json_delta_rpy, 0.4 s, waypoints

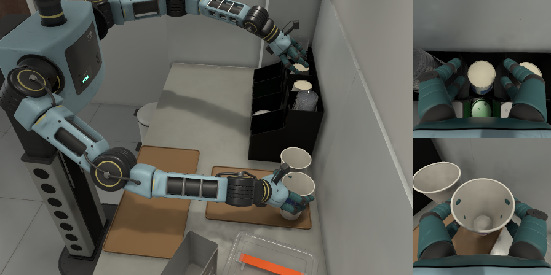R 752 -205 102, 70 50 -50, 58 -81 -1, 75, tips 19 -45 131, 19 46 131, -19 44 131, -19 -41 131. L 770 264 247, 76 0 -65, 1 -100 1, 71, tips 19 44 131, 19 -44 131, -19 -41 131, -19 44 131. Base. Camera 591 -845 855, -10 74 -67, 99 13 0

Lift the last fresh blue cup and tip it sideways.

{"right": {"position": {"x": 0.0, "y": 0.3, "z": 0.1}, "grip": 0.52, "thumb": {"thumb_x": 0.0, "thumb_y": 3.1, "thumb_z": 0.1}, "index": {"index_x": 0.0, "index_y": -4.8, "index_z": 0.2}, "middle": {"middle_x": 0.0, "middle_y": -4.0, "middle_z": 0.1}, "ring": {"ring_x": 0.0, "ring_y": 4.5, "ring_z": 0.0}}, "left": {"position": {"x": -1.1, "y": 0.2, "z": 2.3}, "grip": 0.64, "thumb": {"thumb_x": 0.0, "thumb_y": 1.0, "thumb_z": 0.0}, "index": {"index_x": 0.0, "index_y": -0.3, "index_z": 0.0}, "middle": {"middle_x": 0.0, "middle_y": -7.4, "middle_z": -0.6}, "ring": {"ring_x": 0.0, "ring_y": 1.4, "ring_z": 0.0}}, "base": {"forward": 0.0, "left": 0.1, "turn_left": 0.0}}
